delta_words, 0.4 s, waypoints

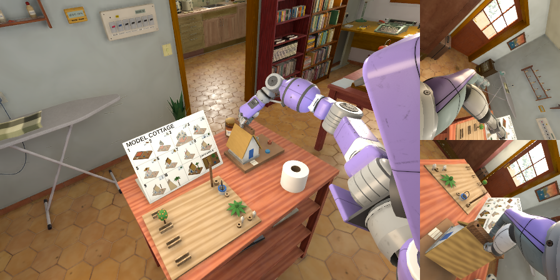R 116 593 869, -21 93 31, -84 -1 -54, 2, tips 15 36 124, 16 61 125, 7 45 63, -11 43 56. L -97 328 73, -23 5 97, 92 -31 23, 96, tips 15 12 123, 21 -106 124, 4 -106 125, -13 -107 122. Base. Camera 1597, -4 61 79, 100 7 0

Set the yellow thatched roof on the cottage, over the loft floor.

R down 4 tipaway 0 open 1t500499500i500501500r500500500 L right 0 B500500500
